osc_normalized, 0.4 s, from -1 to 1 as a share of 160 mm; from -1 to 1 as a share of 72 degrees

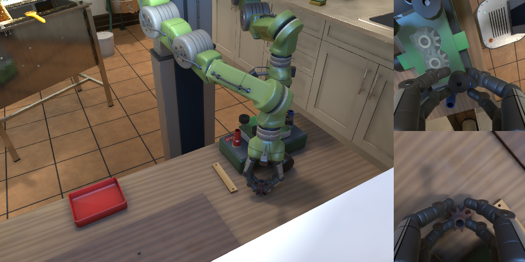R 640 -115 903, 16 -14 -98, -66 -75 0, 14, tips 19 -15 146, 18 15 147, -18 16 147, -18 -15 147. L 453 60 996, 0 0 -100, -94 35 0, 26, tips 18 21 146, 18 -21 147, -18 -21 146, -18 21 146. Base. Camera 1087 -517 1548, -71 34 -61, 45 89 -3

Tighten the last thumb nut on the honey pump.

[0.000, 0.000, 0.000, 0.000, 0.000, 0.000, 0.77, 0.000, 0.000, 0.000, 0.000, 0.000, 0.000, 0.000, -0.006, 0.000, 0.000, 0.000, 0.000, 0.002, 0.002, 0.002, -0.004, -0.003, 0.643, 0.59, 0.000, 0.000, 0.000, 0.000, 0.000, 0.000, 0.000, 0.000, 0.000, 0.000, 0.000, 0.000, 0.000, 0.000, 0.000]
